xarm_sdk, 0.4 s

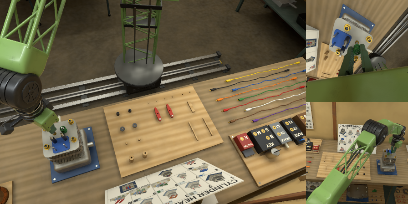R 1059 -322 228, 0 0 -100, -51 -86 0, 18. Base. Camera 1339 -40 864, -53 9 -85, 4 100 9
arm.set_servo_cartesian([1059.3, -322.2, 227.7, -180.0, -0.1, -30.4])
arm.set_gripper_position(150)
base.move(0.0, 0.0, 0.0)

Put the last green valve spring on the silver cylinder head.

arm.set_servo_cartesian([1059.3, -322.2, 198.1, -180.0, -0.1, -30.4])
arm.set_gripper_position(4)
base.move(0.1, -0.1, 0.0)
